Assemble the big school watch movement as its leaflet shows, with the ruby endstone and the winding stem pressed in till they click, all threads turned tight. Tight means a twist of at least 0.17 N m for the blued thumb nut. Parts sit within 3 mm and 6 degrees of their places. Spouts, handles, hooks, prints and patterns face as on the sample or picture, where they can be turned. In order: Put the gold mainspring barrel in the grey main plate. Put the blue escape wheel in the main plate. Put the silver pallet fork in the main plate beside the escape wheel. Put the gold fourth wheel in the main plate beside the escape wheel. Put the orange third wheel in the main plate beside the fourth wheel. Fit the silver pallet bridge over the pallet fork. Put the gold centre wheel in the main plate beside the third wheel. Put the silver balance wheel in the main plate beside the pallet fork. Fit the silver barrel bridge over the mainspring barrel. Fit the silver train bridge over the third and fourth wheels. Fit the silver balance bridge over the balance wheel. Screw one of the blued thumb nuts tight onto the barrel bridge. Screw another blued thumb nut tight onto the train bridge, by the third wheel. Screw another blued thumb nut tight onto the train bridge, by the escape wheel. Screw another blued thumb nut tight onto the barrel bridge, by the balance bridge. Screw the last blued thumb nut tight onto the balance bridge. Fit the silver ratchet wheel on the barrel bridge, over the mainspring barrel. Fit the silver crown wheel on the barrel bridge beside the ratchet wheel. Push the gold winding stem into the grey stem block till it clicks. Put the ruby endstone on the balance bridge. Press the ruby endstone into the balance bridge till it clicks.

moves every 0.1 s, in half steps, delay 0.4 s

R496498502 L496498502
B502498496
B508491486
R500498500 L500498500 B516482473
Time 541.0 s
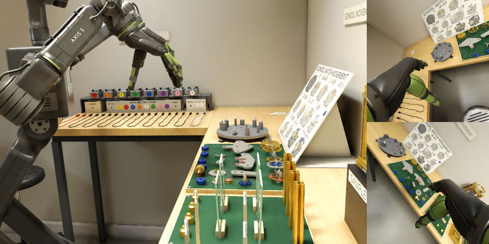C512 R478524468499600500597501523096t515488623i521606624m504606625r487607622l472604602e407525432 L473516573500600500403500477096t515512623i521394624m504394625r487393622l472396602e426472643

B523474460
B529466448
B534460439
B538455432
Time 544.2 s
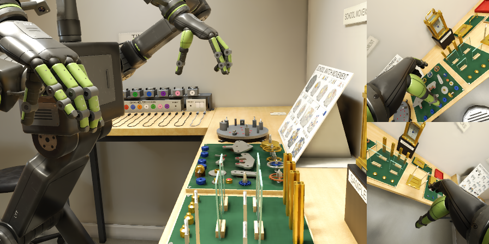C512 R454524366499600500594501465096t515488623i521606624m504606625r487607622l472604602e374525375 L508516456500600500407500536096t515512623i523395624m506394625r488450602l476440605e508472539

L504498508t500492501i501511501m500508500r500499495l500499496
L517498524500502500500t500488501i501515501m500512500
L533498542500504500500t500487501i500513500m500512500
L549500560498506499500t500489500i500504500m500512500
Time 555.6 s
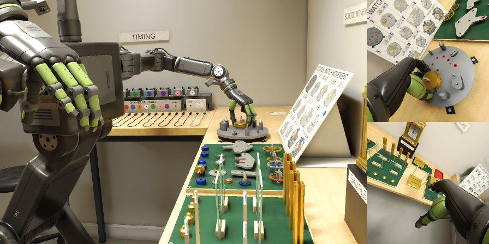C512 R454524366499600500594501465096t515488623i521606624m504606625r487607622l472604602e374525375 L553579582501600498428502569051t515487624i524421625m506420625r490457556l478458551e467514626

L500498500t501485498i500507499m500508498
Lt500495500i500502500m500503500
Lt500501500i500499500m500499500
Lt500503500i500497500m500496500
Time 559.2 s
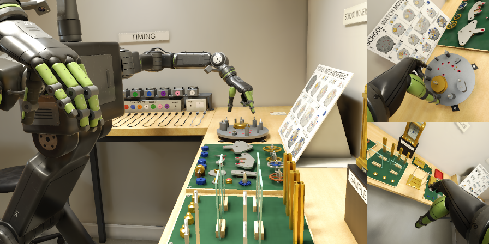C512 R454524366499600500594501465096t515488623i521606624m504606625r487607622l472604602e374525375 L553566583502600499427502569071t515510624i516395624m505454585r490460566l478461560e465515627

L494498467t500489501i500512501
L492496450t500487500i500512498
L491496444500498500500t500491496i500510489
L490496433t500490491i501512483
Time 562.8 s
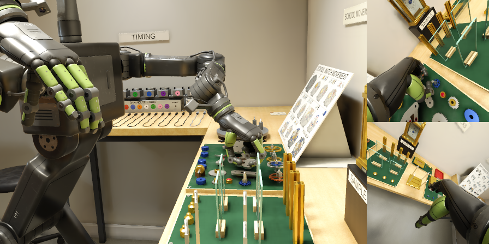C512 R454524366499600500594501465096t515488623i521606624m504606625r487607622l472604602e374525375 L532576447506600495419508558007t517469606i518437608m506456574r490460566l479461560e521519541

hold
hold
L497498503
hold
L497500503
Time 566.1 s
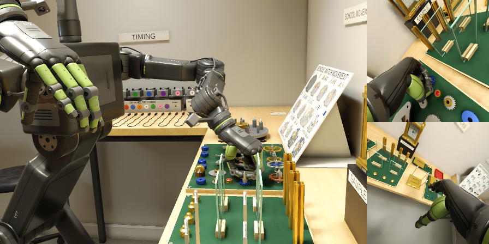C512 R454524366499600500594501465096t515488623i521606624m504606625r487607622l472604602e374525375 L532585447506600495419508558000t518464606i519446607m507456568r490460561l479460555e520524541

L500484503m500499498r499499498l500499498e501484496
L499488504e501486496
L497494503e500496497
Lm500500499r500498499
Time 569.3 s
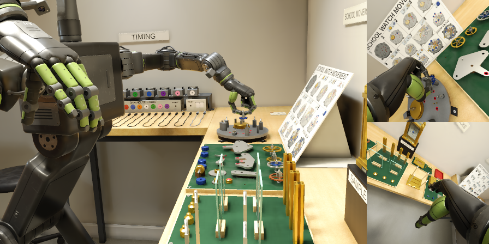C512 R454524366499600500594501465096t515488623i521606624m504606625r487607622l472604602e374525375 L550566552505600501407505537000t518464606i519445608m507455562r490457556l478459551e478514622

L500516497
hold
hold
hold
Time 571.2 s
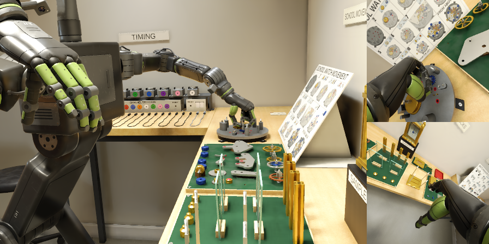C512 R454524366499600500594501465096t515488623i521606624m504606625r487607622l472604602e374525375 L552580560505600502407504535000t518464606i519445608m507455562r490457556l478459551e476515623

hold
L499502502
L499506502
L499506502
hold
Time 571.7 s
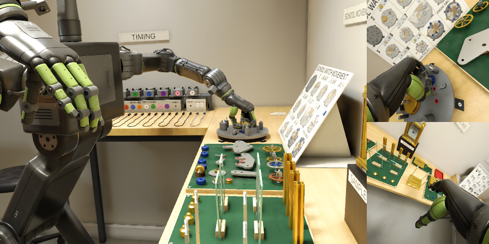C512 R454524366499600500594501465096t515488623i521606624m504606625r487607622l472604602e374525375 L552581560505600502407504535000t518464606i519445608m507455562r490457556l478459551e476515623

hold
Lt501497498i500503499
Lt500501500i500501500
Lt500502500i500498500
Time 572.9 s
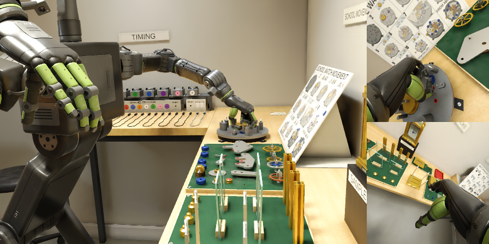C512 R454524366499600500594501465096t515488623i521606624m504606625r487607622l472604602e374525375 L551582560505600502407504535008t518470607i519438608m507456566r490459557l478460552e476515623

L499446502r500500502l501500502
L499444502r500500502l500500502
L498456499r500500502
L500474500r500500502
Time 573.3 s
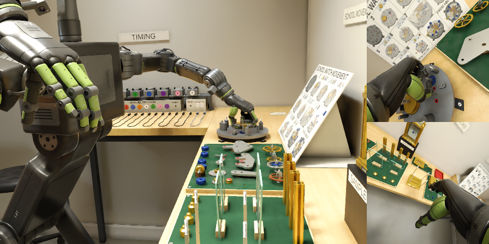C512 R454524366499600500594501465096t515488623i521606624m504606625r487607622l472604602e374525375 L552579560505600502407504535007t518469606i518437608m507457573r490460562l479461557e475515623

Ll500500501
hold
L499500502
hold
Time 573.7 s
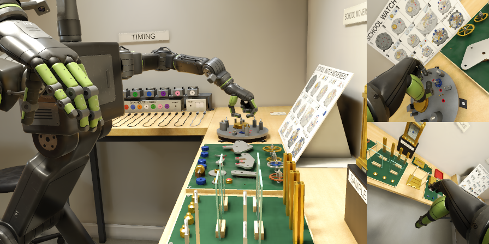C512 R453524366499600500594501465096t515488623i521606624m504606625r487607622l472604602e374525375 L551570560505600502407504535007t518469606i518437608m507457574r490460565l479461559e474514624

hold
L493498487500506500500t500498500i500501500
L487498474500516500500t500497499i500503499l501500499
L483496463501522498500t500497500i501503500l501500500
L480496458501526498500t500499499i500502499
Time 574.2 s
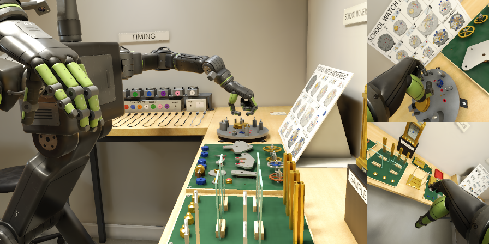C512 R454524366499600500594501465096t515488623i521606624m504606625r487607622l472604602e374525375 L552569560505600502407504535007t518469606i518437608m507457574r490460566l478461560e474514624

L475498449501532498500t500499500i500501500
L473498445500534497500i500502499
L471498443500536497500i500501501
L471498443501536498500i500502500
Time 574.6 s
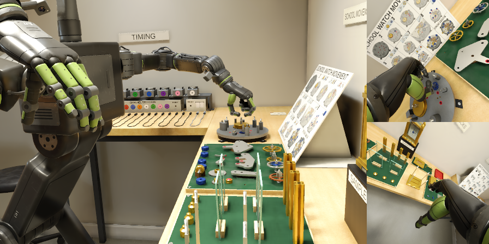C512 R454524366499600500594501465096t515488623i521606624m504606625r487607622l472604602e374525375 L549568554506600502412504547003t518466606i518439608m507457574r490460566l479461559e475514623

L473500442501536498500t500501500i500499500
Re501500498 L473502442500536500500t500500501i500499500e529494483
L471504443498536499500i500499500
L473504442500536497500
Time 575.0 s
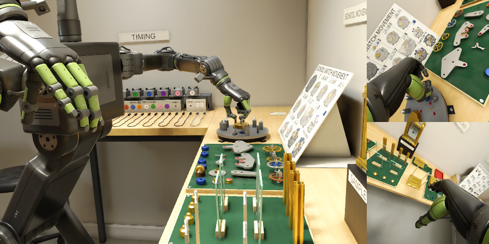C512 R454524366499600500594501465096t515488623i521606624m504606625r487607622l472604602e374525375 L542568540508600501429505570002t518466606i518441608m507457574r490460566l479461560e480515621

L470508442501536498500
L471510443501536498500
L474512443500536497500
L473514442500536497500
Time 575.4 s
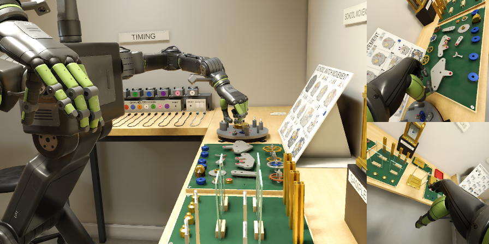C512 R454524366499600500594501465096t515488623i521606624m504606625r487607622l472604602e374525375 L536569527509600499451505587002t518466607i518440607m507456574r490460566l479461560e487514617

L471516443500536500500
L473518445500534500500
L475520449500532497500e538500459
L478520457500528497500
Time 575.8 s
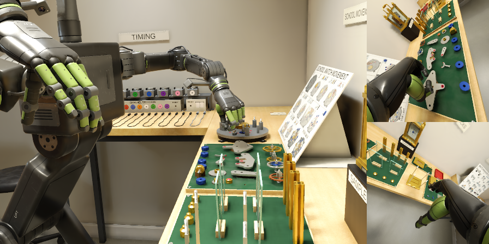C512 R454524366499600500594501465096t515488623i521606624m504606625r487607622l472604602e374525375 L530572514510599497477505597002t518466607i518440607m507456574r490460566l479461560e495514610

L487522474500516500500
L492524491500506500500
L496514499
hold
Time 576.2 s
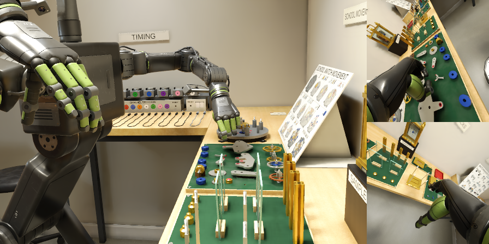C512 R454524366499600500594501465096t515488623i521606624m504606625r487607622l472604602e374525375 L525576503510599495499505600002t518466607i518440607m507456574r490460566l479461560e502515603

hold
hold
hold
L500514503500502500500
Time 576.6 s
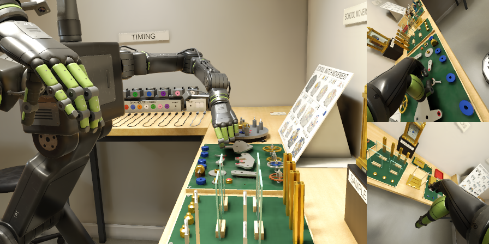C512 R454525366499600500594501465096t515488623i521606624m504606625r487607622l472604602e374525375 L524580501510599495504505600002t518466607i518440607m507456574r490460566l479461560e505516599

L500528503
L500530503
L497524503
L497512503
hold
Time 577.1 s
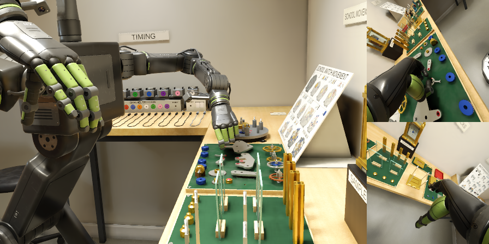C512 R454524366499600500594501465096t515488623i521606624m504606625r487607622l472604602e374525375 L524582501510599495505505600002t518466607i518440607m507456574r490460566l479461560e505517599

hold
hold
hold
hold
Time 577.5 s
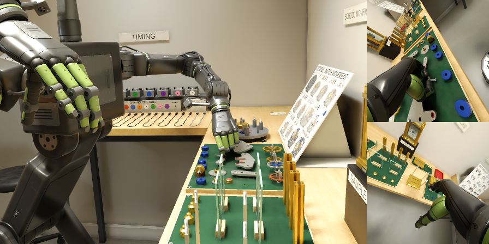C512 R454524366499600500594501465096t515488623i521606624m504606625r487607622l472604602e374525375 L524587501510599495505505600002t518466607i518440607m507456574r490460566l479461560e505519598

hold
L500500503t500495500i500504501
hold
L499500502i501505500
Li501506499
Li501505499
Lt500502499i500501499
Lt500500498m500500497r500500497l500500498
Lt500497498i500503499l500500497
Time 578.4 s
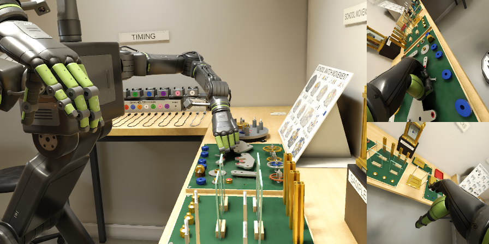C512 R454524366499600500594501465096t515488623i521606624m504606625r487607622l472604602e374525375 L524587501510599495505505600000t518461607i519445608m507456574r490460566l479461560e505519598

Lt500497499m500500497r500500497
Lm500500497r500500497l500499498
Lr500499498l500499498
Lm500500498r500499498
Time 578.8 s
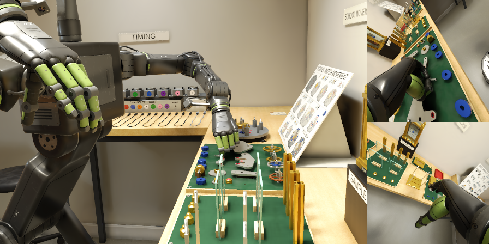C512 R454524366499600500594501465096t515488623i521606624m504606625r487607622l472604602e374525375 L524587501510599495505505600000t518462606i519447607m507456572r490460564l479461558e505519598

hold
hold
L499494504
L499488504
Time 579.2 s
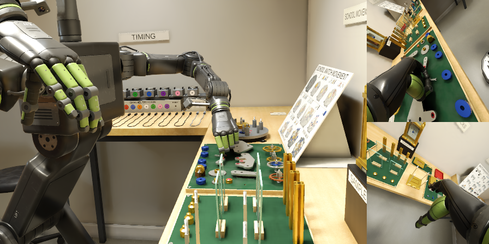C512 R454524366499600500594501465096t515488623i521606624m504606625r487607622l472604602e374525375 L524587501510599495505505600000t517462606i519447608m507456569r490459561l479460555e505519598

L499484502
L499482502
L499480502
L499482502
hold
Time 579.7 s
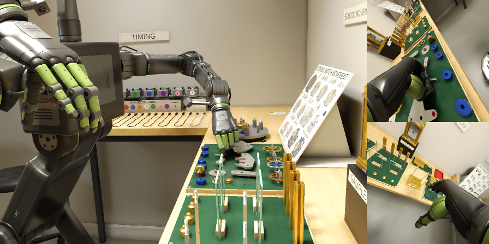C512 R454524366499600500594501465096t515488623i521606624m504606625r487607622l472604602e374525375 L524585501510599495505505600000t517462606i519447608m507456568r490459561l479460555e505519599

hold
L499498502
hold
L500494503
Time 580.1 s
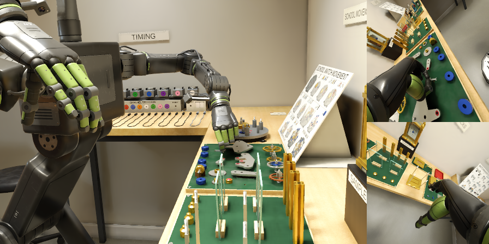C512 R454524366499600500594501465096t515488623i521606624m504606625r487607622l472604602e374525375 L524582501510599495505505600000t517462606i519447608m507456568r490459561l479460555e505518599

L501482511
L504468524
L516464554500502500500
L529464582500504500500
L534466597500504503500
L536470601500504503500
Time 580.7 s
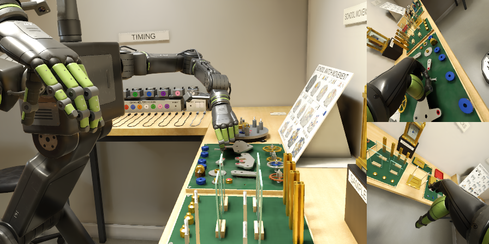C512 R454525366499600500594501465096t515488623i521606624m504606625r487607622l472604602e374525375 L524580502510599495505505600000t517462606i519447608m507456568r490459561l479460555e504517600

L536476601
L536480601502504501500
L536488604502504501500
L536496604502504501500
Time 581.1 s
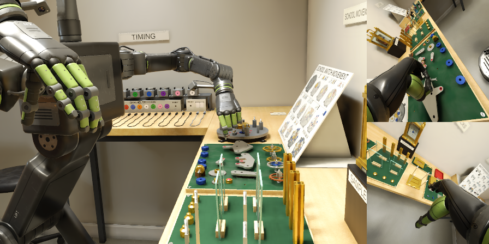C512 R454524366499600500594501465096t515488623i521606624m504606625r487607622l472604602e374525375 L530573517509599495507504600000t517462606i519447608m507456568r490459561l479460555e495515610

L536502601502504501500
L536508596502504501500
L526530573
L516548547
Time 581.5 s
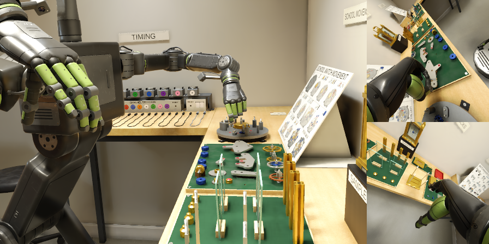C512 R454524366499600500594501465096t515488623i521606624m504606625r487607622l472604602e374525375 L538569539508600495509504599000t517462606i519447608m507456568r490459561l479460555e486515617

L508548522
L501536506
L498518499
hold
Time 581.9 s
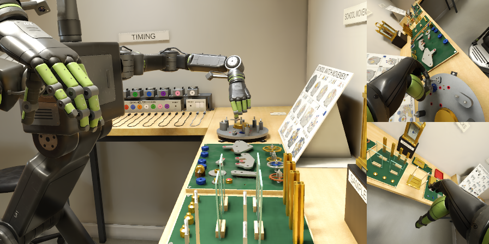C512 R454524366499600500594501465096t515488623i521606624m504606625r487607622l472604602e374525375 L545572559506600495512504599000t517462606i519447608m507456568r490459561l479460555e482515619

hold
hold
hold
hold
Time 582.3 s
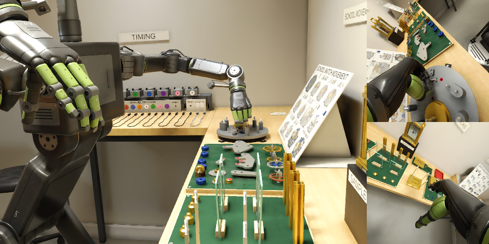C512 R454524366499600500594501465096t515488623i521606624m504606625r487607622l472604602e374525375 L546580562506600496512504599000t517462606i519447608m507456568r490459561l479460555e483517619

L498498499
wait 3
L500502500500502500500
L498506499
L498508499
L500506500
L500504500
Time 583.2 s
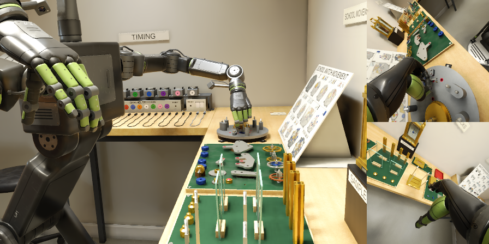C512 R454524366499600500594501465096t515488623i521606624m504606625r487607622l472604602e374525375 L546580562507600496512504599000t517462606i519447608m507456568r490459561l479460555e483517619

hold
hold
hold
L499502502
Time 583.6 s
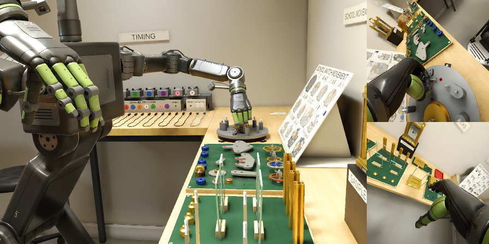C512 R454524366499600500594501465096t515488623i521606624m504606625r487607622l472604602e374525375 L546582561506600496513504599000t517462606i519447608m507456568r490459561l479460555e484517618

L499504502i501503498
L499504502
hold
hold
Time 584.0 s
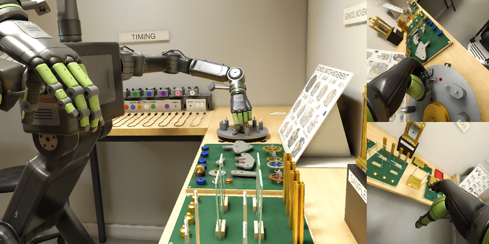C512 R454524366499600500594501465096t515488623i521606624m504606625r487607622l472604602e374525375 L546582561506600496513504599000t517462606i519447608m507456568r490459561l479460555e484517618

L497500500500498500500
L497500500500496500500
L497500500500494500500
L497500500500494500500
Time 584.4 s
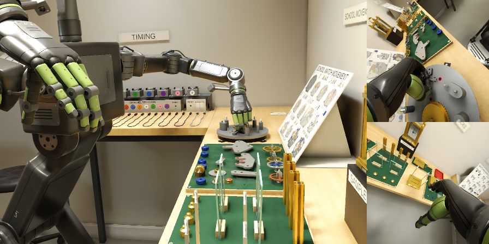C512 R454524366499600500594501465096t515488623i521606624m504606625r487607622l472604602e374525375 L546583561506600495512504599000t517462606i519448608m507456568r490459561l479460555e484517618

hold
hold
Lt501499499i500502498
Lt500499500i500501500
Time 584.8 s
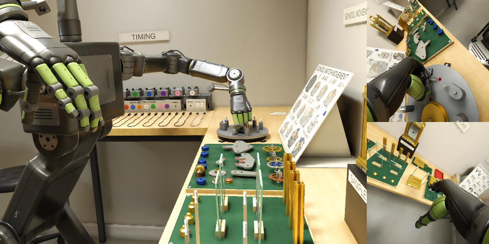C512 R454524366499600500594501465096t515488623i521606624m504606625r487607622l472604602e374525375 L546583561506600496510504599000t517462606i519448608m507456568r490459561l479460555e483517619

Lt500501500i500499500
L500498500t500503500i500496500
Lt500505500i500494500
Lt500503500
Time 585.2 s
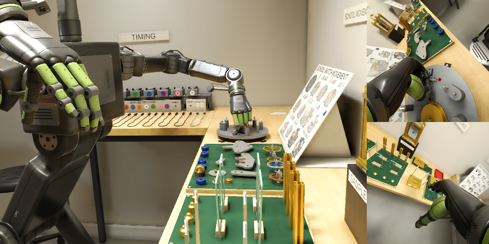C512 R454524366499600500594501465096t515488623i521606624m504606625r487607622l472604602e374525375 L546583561506600496508504600000t518462606i519448608m507456568r490459561l479460555e483517619

Lt500501500
hold
L497496500i500498501
L497486500i499498501
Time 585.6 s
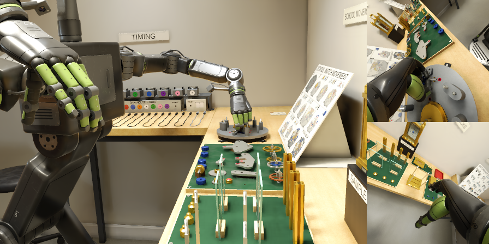C512 R454524366499600500594501465096t515488623i521606624m504606625r487607622l472604602e374525375 L546583561506600496508504600000t517465606i519445607m507456568r490459561l479460555e483517619

L497472500
L500450500i499498500m500500502r500500501l500500501
L499436502i500499500m500500504r500500502l500500502
L499444502m499500504r500501503l500501503
L499462502m499500504r500501503
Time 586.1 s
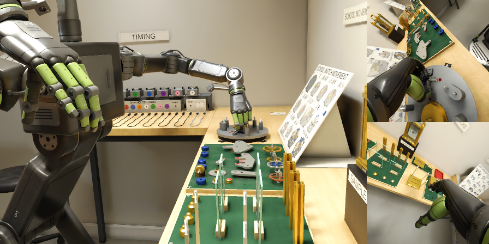C512 R454524366499600500594501465096t515488623i521606624m504606625r487607622l472604602e374525375 L546581561506600496508504600002t517466606i519441608m507456568r490459561l479460555e483517619

L500480500l500500502
Lr500500502
Ll501500501
hold
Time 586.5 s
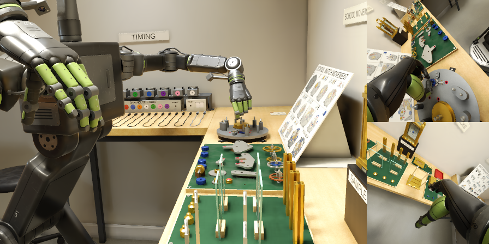C512 R454524366499600500594501465096t515488623i521606624m504606625r487607622l472604602e374525375 L546571562507600496508504600003t517466606i519440608m507456572r490459563l478460557e481515620

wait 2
Lt500501501i499499502m500500501
Lt500507508i499490511m500499512
Lt501521517i499474517m499489532
Lt501535517i503462513m498460547
Lt499535509i506467504m501439537
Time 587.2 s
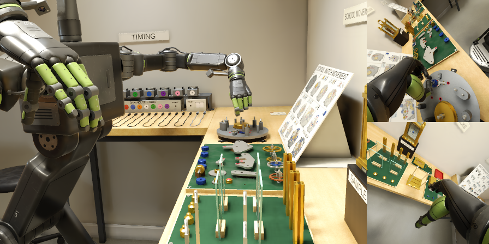C512 R454524366499600500594501465096t515488623i521606624m504606625r487607622l472604602e374525375 L546569562507600496508504600003t517466606i518440609m506457574r491460565l479461559e481515620

Lt497525500i506484499m501455517
Lt497513497i504493498m502473502
hold
hold
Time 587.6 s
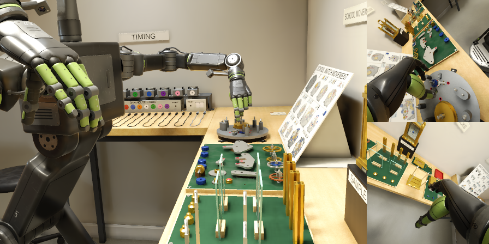C512 R454524366499600500594501465096t515488623i521606624m504606625r487607622l472604602e374525375 L546569562507600496508504600059t518494625i519406626m504434617r491460565l479461559e481515620

Li500499500m500498500
hold
L498498499t500491502i500506502m500505500
L501490493500498500500t500483502i500516502m500512500
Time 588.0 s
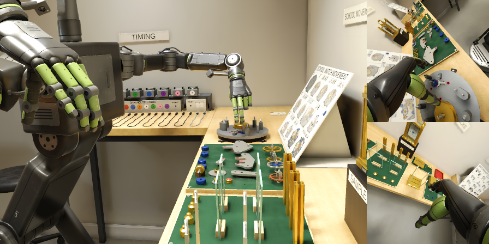C512 R454524366499600500594501465096t515488623i521606624m504606625r487607622l472604602e374525375 L546569562507600496508504600096t515512623i524394624m506395625r491460565l479461559e481515620

L502482481500496500500t500484501i500515501m500512500
L508484452499488502500t500489500i500510500m500512500
L513490423500480503500t500490499i500509499m500512500
L514494406500476503500t500494500i500510500m500512500
L517494400500474503500t500494500i500510500m500510500
L516494397500474503500t500495500i500505500m500505500e550494463
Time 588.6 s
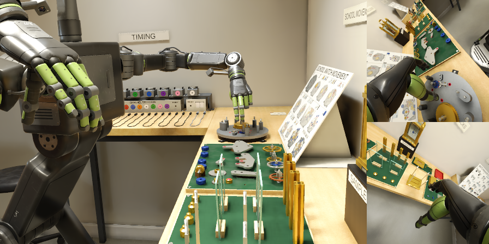C512 R454524366499600500594501465096t515488623i521606624m504606625r487607622l472604602e374525375 L547567558507600496505504600074t515496625i524410626m506406625r491460565l479461559e483515619

L516496397499474502500m500503500
L518498399499474502500t499500500i500501500
L516502397499474504500t500497500i500503500m500504500r499500499l500500499
L517504400500472503500t500498500i500501500m500501500r499500500l500500501
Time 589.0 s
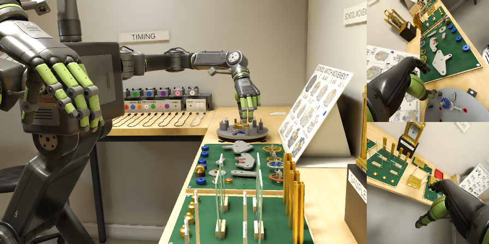C512 R454524366499600500594501465096t515488623i521606624m504606625r487607622l472604602e374525375 L550566538505600498487503599053t515488624i524420626m506420625r491460565l479461559e493515612

L517508400499472502500t500499500i500499500r500500501l500500501
L517510400499474502500e550492425
L517512403499474502500i500499500m500499500
L513512410499476502500
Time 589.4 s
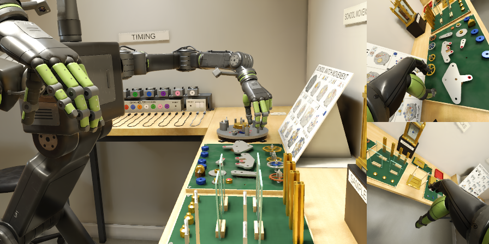C512 R454524366499600500594501465096t515488623i521606624m504606625r487607622l472604602e374525375 L554566515503600498468502595047t515485624i524423626m506423625r490460565l479461559e505515599

L511516426499480502500
L507520457499488502500
L501522486500494500500
L500514500
